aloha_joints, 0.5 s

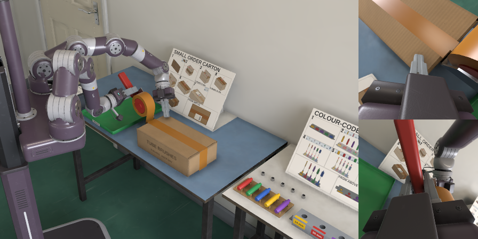R joints -58 36 73 56 40 -78 -61, 451 168 957, 95 32 -1, 21 -60 77, 26. L joints -2 71 11 51 -136 -65 24, 558 27 877, -16 -63 -76, -77 56 -31, 0. Torso joints 741. Base. Camera -179 -1632 2014, 37 76 -54, 90 -43 0
[-0.040, 1.237, 0.190, 0.887, -2.369, -1.141, 0.424, 0.00, -1.008, 0.623, 1.268, 0.984, 0.704, -1.359, -1.057, 0.28, 0.741, 0.000, 0.000, 0.000]

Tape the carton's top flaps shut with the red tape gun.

[-0.043, 1.254, 0.192, 0.880, -2.375, -1.128, 0.428, 0.00, -0.964, 0.509, 1.356, 1.002, 0.664, -1.347, -0.960, 0.00, 0.742, 0.000, 0.000, 0.000]
